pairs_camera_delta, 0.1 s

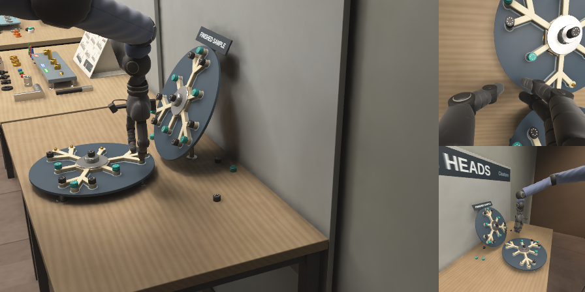R -234 9 1774, -3 90 43, -31 -42 85, 30, tips 0 -27 177, 15 26 178, -15 25 178. Base. Camera 822, -2 -92 -39

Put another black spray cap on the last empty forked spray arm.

position x=+56 y=+14 z=-19 rotation rx=-0.7 ry=+9.5 rz=+3.3 thumb thumb_x=+0 thumb_y=+0 thumb_z=+0 index index_x=+0 index_y=+1 index_z=+0 middle middle_x=+0 middle_y=+0 middle_z=+0 | base forward=+0 left=+0 turn_left=+0.0
